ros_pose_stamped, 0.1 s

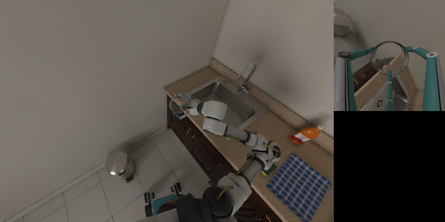R 571 -221 1169, 69 33 -64, 66 -65 38, 95, tips 0 -53 199, 47 28 199, -46 28 199. Base. Head -15 55. Camera 109 -28 1820, 55 -14 -82, -26 -97 0
pose: {position: {x: 0.5709, y: -0.2214, z: 1.1689}, orientation: {x: 0.804, y: 0.418, z: 0.422, w: 0.017}}
gripper: {position: 0.0948}
thumb: {thumb_x: 0.0000, thumb_y: -0.0531, thumb_z: 0.1991}
index: {index_x: 0.0472, index_y: 0.0277, index_z: 0.1990}
middle: {middle_x: -0.0459, middle_y: 0.0276, middle_z: 0.1992}
base: {forward: 0.0000, left: 0.0000, turn_left: 0.000}
head: {pan: -0.263, tilt: 0.960}

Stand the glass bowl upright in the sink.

pose: {position: {x: 0.5702, y: -0.2211, z: 1.1697}, orientation: {x: 0.804, y: 0.418, z: 0.422, w: 0.018}}
gripper: {position: 0.0802}
thumb: {thumb_x: 0.0010, thumb_y: -0.0341, thumb_z: 0.1980}
index: {index_x: 0.0202, index_y: 0.0118, index_z: 0.1944}
middle: {middle_x: -0.0180, middle_y: 0.0145, middle_z: 0.1953}
base: {forward: 0.0427, left: -0.0089, turn_left: -0.047}
